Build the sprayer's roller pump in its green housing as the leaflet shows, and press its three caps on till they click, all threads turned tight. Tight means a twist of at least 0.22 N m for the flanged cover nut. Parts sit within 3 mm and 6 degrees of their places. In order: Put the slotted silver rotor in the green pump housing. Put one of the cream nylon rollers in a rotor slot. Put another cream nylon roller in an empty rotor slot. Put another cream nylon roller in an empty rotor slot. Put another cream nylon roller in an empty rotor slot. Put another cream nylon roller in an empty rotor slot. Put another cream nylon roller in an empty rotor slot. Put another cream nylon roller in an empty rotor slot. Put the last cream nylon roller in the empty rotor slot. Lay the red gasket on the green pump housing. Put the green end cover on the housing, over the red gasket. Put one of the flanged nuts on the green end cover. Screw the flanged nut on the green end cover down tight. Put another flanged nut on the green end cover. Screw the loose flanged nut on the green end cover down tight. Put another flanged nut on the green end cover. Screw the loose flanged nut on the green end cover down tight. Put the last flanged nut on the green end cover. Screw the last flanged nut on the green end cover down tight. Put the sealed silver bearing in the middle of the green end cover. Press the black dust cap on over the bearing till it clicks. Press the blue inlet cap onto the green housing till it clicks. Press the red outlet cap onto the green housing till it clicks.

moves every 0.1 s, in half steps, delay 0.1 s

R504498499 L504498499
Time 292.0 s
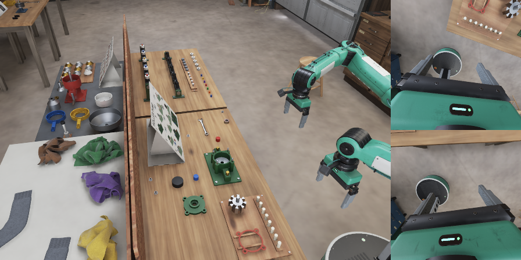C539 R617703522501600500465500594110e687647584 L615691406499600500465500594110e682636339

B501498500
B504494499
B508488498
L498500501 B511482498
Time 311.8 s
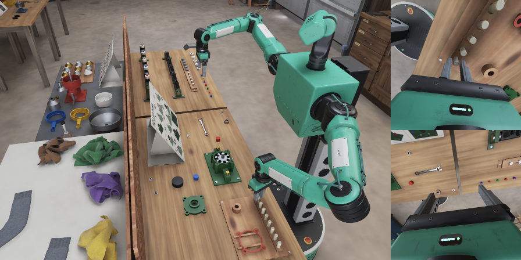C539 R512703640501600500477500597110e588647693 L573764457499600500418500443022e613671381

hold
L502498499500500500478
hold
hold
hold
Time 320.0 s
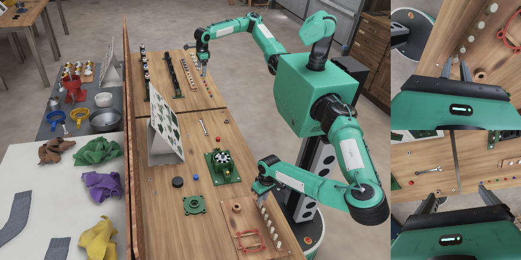C539 R512703640501600500477500597110e588647693 L575759449500600500418500443021e626670378

hold
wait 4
L501500502
hold
hold
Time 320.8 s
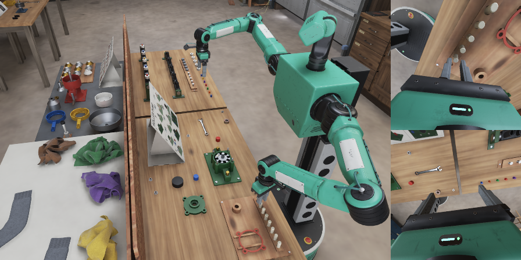C539 R512703640501600500477500597110e588647693 L575759449500600500418500443021e625670378

hold
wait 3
L502506499
L502512499
L503518500
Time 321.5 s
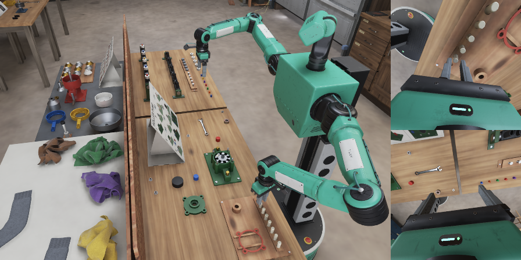C539 R512703640501600500477500597110e588647693 L575761449500600500418500443021e625670379

L503518500
L503510500
L503502500
L503500500
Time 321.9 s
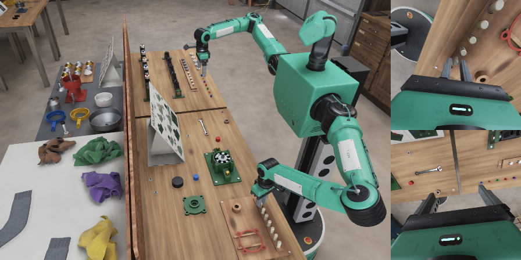C539 R512703640501600500477500597110e588647693 L575763449500600500418500443021e624671379

hold
L502498499500500500478
hold
hold
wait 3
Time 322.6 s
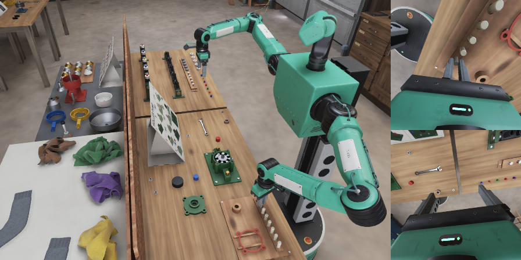C539 R512703640501600500477500597110e588647693 L575763449500600500418500443013e624671379

hold
hold
L503482500
L498464504
L486456527
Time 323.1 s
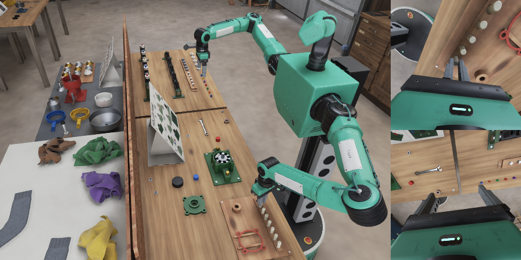C539 R512703640501600500477500597110e588647693 L575760449500600500418500443012e625670378

L474454553
L465458571e402482529
L458462578e390480539
L458462581e394482544
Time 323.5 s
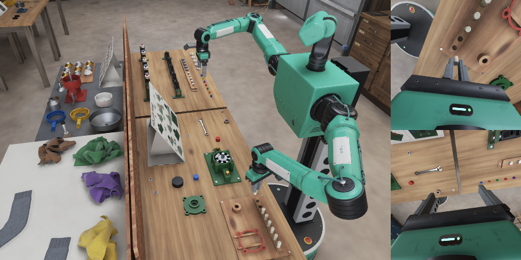C539 R512703640501600500477500597110e588647693 L567750463500600499418500443012e605666384

L458462581e399480550
L460462580e405480555
L460462580e414480556
L458464581e416482564
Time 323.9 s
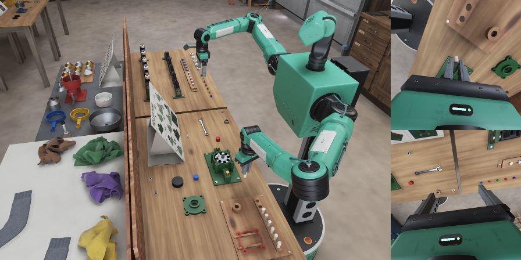C539 R512703640501600500477500597110e589647693 L557742482500600499418500443012e584662397

L458466581e421484568
L457474583e427488568
L458486581e432496572
L465508571e442510568
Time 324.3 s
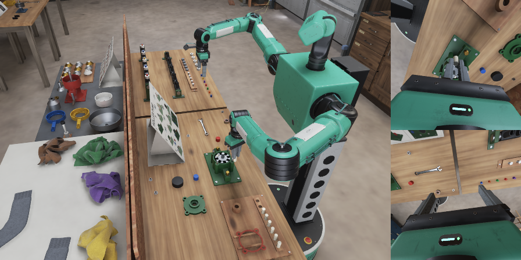C539 R512703640501600500477500597110e589647693 L546737503500600499418500443012e567659413

L472530554e457522551
L485538528e476526528
L498534507e490522510
L503520497e499514498
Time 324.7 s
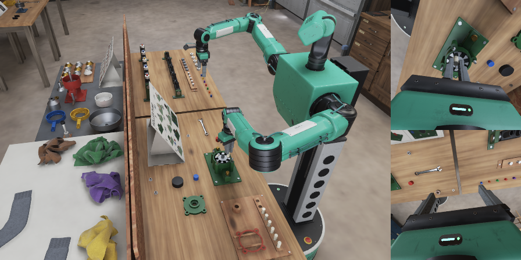C539 R512703640501600500477500597110e589647693 L543744508500600500418500443012e560664420

L503506497e498504501
hold
hold
hold
